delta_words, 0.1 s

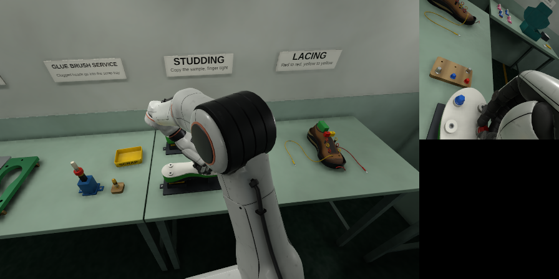R -28 622 517, 0 100 0, 97 0 -24, 1, tips 22 56 176, 34 82 178, 9 75 176, -14 60 80, -31 60 72. Base. Camera 761, 0 67 75, 100 0 0

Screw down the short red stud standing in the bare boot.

R right 1 cw 1 close 1t501512496i499493497m500497498r500501500l501500500 B500500500
